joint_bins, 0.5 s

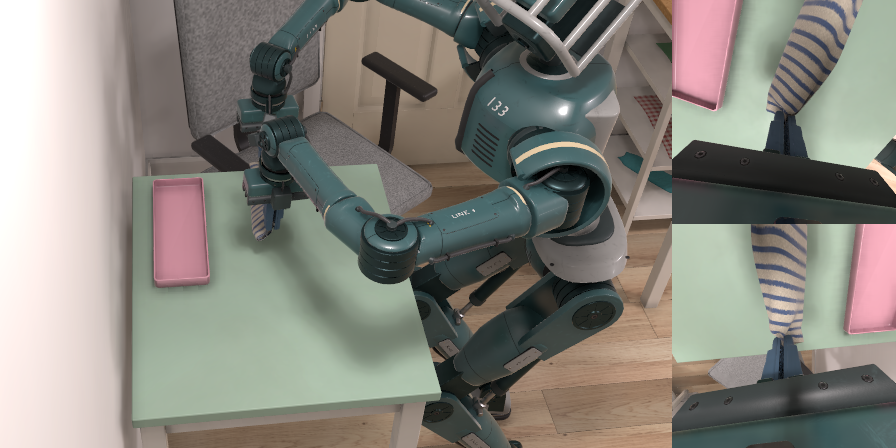R joints 103 29 -107 88 -78 75 -47, 512 -111 92, 4 7 -100, 97 23 5, 3. L joints 90 27 -88 91 -92 87 -14, 502 82 91, 7 -6 -100, -97 -23 -6, 4. Torso joints 296. Base. Camera 533 1356 1290, -8 -72 -68, -100 6 6

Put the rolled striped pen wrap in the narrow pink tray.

116 97 133 63 107 107 98 1 129 117 125 80 99 104 97 12 128 128 128 128
